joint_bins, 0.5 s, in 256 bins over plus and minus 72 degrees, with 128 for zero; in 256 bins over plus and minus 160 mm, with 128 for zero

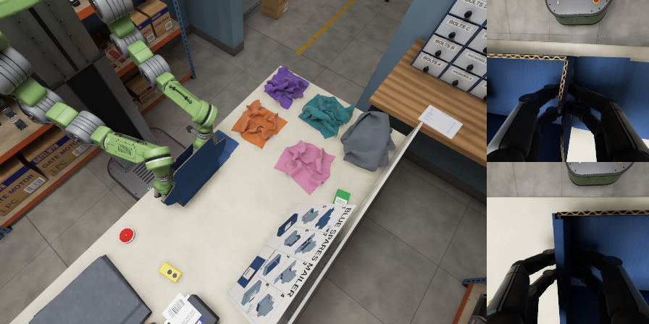R joints -13 3 63 36 40 -131 -33, 553 -122 829, 0 -14 -99, -3 99 -14, 3, tips 18 -11 143, 18 9 142, -18 8 142, -18 -11 143. L joints -8 -3 68 36 54 -122 -37, 544 81 819, 0 -21 -98, -2 98 -21, 0, tips 18 5 145, 18 -7 146, -18 -6 143, -18 7 143. Torso joints 666. Base. Camera 1012 -211 1806, -30 34 -89, 78 63 -2

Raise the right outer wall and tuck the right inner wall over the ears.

122 131 124 126 117 128 132 0 128 128 128 128 128 128 128 128 128 128 128 128 128 128 128 128 128 128 128 0 128 128 128 128 128 128 128 128 128 128 128 128 128 128 128 128
